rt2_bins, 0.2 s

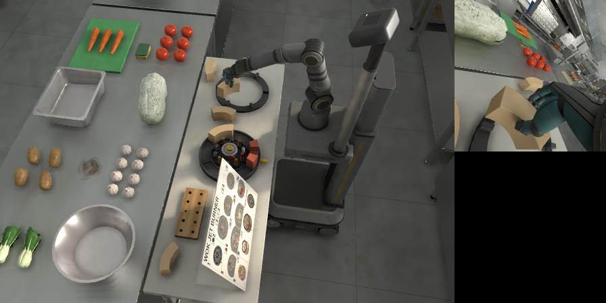R 480 -95 146, 0 0 -100, 64 -77 0, 31, tips 13 17 105, 17 61 105, 3 60 106. Base. Camera 252 1232 1560, 10 -55 -83, -99 -16 -1

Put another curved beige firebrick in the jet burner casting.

0 135 167 132 128 128 154 202 128 128 128 128 128 128 128 128 128 128 128 128
